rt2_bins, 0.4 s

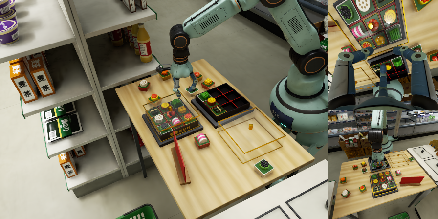R 468 -173 167, 1 -1 -100, -79 -62 0, 51, tips 0 -34 146, 29 17 146, -29 17 147. Base. Camera 867 692 927, -25 -70 -67, -91 41 -10

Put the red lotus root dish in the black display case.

0 128 128 128 128 128 128 164 128 128 128 128 128 128 128 128 128 121 92 128
